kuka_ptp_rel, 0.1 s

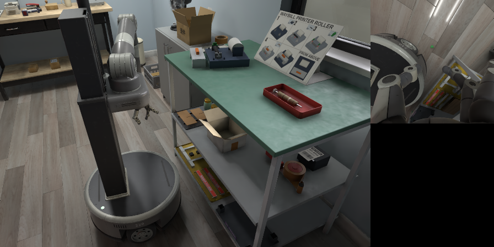R joints -79 68 0 114 -9 -3 54, 141 390 447, 0 0 -100, 81 58 0, 49, tips 0 -37 176, 30 125 157, 0 35 178, -30 122 160. Torso joints 627. Base. Camera 49 -1201 1478, 20 80 -57, 96 -27 -3

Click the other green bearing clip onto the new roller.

PTP_REL {A1 0.00, A2 -0.01, A3 0.00, A4 0.01, A5 0.05, A6 -0.02, A7 -0.04}
GRIP(49.6)
SET_torso({t1 -9.2})
